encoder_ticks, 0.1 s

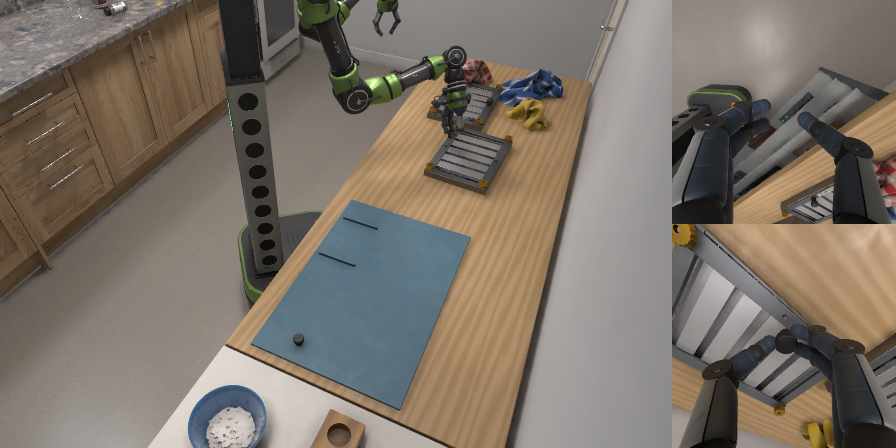R joints -6 12 93 -41 -103 -97, 539 -246 948, 0 0 -100, -5 100 0, 15, tips 0 -16 145, 12 15 146, -12 17 146. L joints 34 15 97 23 -79 146, 541 476 997, 0 -1 -100, 100 -4 0, 30, tips 0 24 145, 12 -23 146, -12 -23 147. Torso joints 737. Base. Camera -194 -1553 1904, 18 70 -69, 97 -25 0
1984,2183,3110,1580,874,939,15,0,-16,145,12,15,146,-12,17,146,2432,2220,3153,2309,1150,3715,30,0,24,145,12,-23,146,-12,-23,147,737,0,0,2048

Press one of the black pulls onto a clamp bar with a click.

1984,2173,3111,1581,880,944,0,0,7,134,12,-3,138,-12,-3,138,2432,2220,3153,2309,1150,3715,30,0,23,145,12,-22,146,-12,-23,147,737,0,0,2048
